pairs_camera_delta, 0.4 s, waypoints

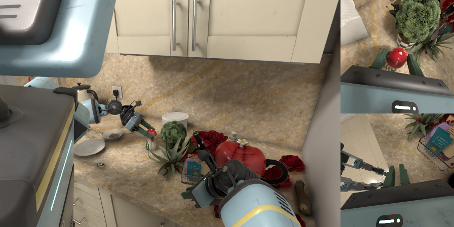R 56 251 597, -51 46 72, 67 -31 68, 14. L -94 93 923, 79 58 19, -8 41 -91, 55. Camera 555, -1 -91 -41

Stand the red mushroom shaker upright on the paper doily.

R: position x=+0 y=+0 z=+0 | L: position x=+0 y=-17 z=-8 grip=-11
